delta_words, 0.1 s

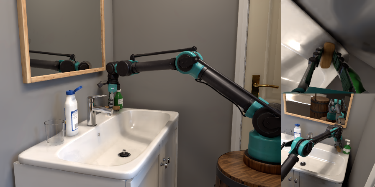R -194 351 1626, -13 97 19, -17 -21 96, 37. Camera 1228, 0 16 99, 100 0 0

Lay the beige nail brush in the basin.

R right 0 close 11
